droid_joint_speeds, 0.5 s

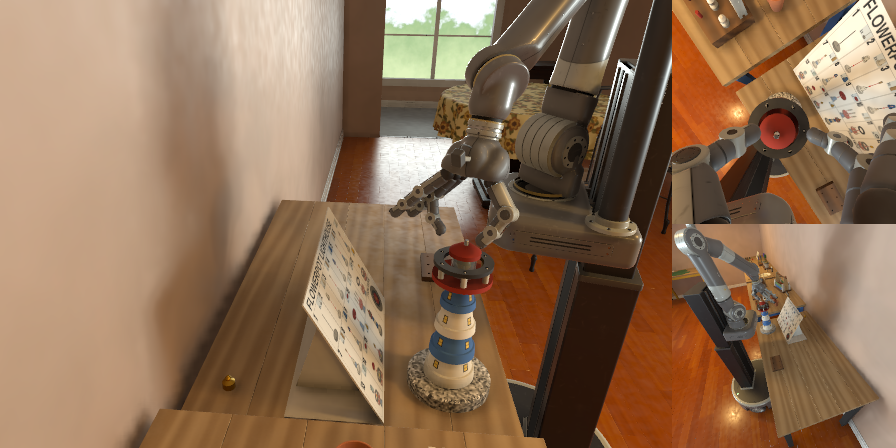R joints -45 -15 16 143 1 43 61, 207 315 352, 7 26 -96, 93 -35 -2, 59, tips 0 -42 167, 30 125 157, 0 40 169, -30 122 159. Torso joints 780. Base. Camera 158 1155 759, 29 -85 -43, -94 -33 1

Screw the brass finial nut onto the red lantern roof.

[0.07, 0.50, -0.26, -0.65, -0.16, 0.42, -1.01, 0.61, 0.000, 0.000, 0.000, 0.000, 0.000, 0.000, 0.000, 0.000, 0.000, 0.000, 0.003, -0.002, 0.000, 0.000, 0.000, 0.000]
